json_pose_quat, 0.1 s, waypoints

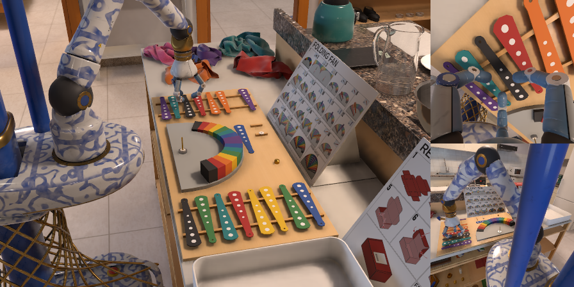R 401 319 844, 0 -1 -100, 44 -90 1, 40, tips 0 -28 132, 24 14 133, -24 14 133. Base. Camera 216 -1170 1573, 16 84 -52, 98 -20 -2
{"arm": {"position": [0.401, 0.319, 0.844], "rotation": [0.003, 0.974, 0.228, 0.000], "gripper": 0.040, "thumb": [0.000, -0.028, 0.132], "index": [0.024, 0.014, 0.133], "middle": [-0.024, 0.014, 0.133]}, "base": [0.000, 0.000, 0.000]}

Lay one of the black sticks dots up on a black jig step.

{"arm": {"position": [0.398, 0.320, 0.829], "rotation": [0.001, 0.973, 0.231, 0.002], "gripper": 0.039, "middle": [-0.023, 0.014, 0.133]}}
